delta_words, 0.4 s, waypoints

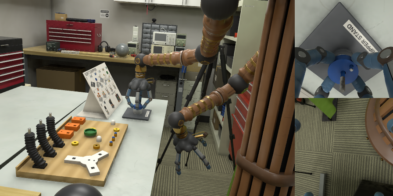R 290 690 1278, 42 85 30, -66 52 -54, 195, tips 0 -110 179, 109 0 179, 0 109 179, -109 0 179. L -20 509 1563, 0 100 0, 99 0 -10, 49, tips 0 33 178, 35 -1 178, 0 -36 178, -35 -1 178. Base. Camera 1311, 2 28 96, 100 -7 0

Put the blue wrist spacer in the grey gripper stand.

R left 1 tipaway 0i500500500m500500500r500500500 L left 3 down 1 near 1 ccw 1 close 15t499485493i482501492m499524489r522500490 B500500500
